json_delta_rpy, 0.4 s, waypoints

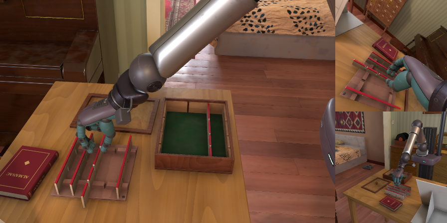R 663 102 76, 5 -1 -100, 100 8 5, 13, tips 15 33 124, 24 61 125, 7 61 125, -10 40 66, -21 39 59. Camera 392 621 589, 16 -79 -59, -98 -21 1

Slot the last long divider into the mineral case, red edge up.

{"arm": {"position": {"x": 6.2, "y": 1.9, "z": -38.3}, "rotation": {"roll": 0.7, "pitch": -0.1, "yaw": 2.9}, "thumb": {"thumb_x": 0.0, "thumb_y": 0.1, "thumb_z": 0.0}, "index": {"index_x": 0.2, "index_y": 0.0, "index_z": -0.7}, "middle": {"middle_x": 0.1, "middle_y": 0.7, "middle_z": -0.4}, "ring": {"ring_x": 0.0, "ring_y": 0.0, "ring_z": 0.2}, "little": {"little_x": 0.2, "little_y": 0.0, "little_z": 0.0}}}
